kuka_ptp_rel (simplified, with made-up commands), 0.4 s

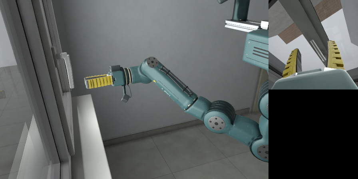R joints -42 1 96 30 60 -57 152, 349 504 1309, 2 100 0, -96 2 28, 80. Torso joints 351. Base. Camera -387 535 1616, 87 -25 -43, -30 -95 -6

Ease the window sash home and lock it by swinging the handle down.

PTP_REL {A1 5.78, A2 -10.13, A3 0.01, A4 15.49, A5 2.08, A6 -6.45, A7 3.14}
GRIP(92.0)
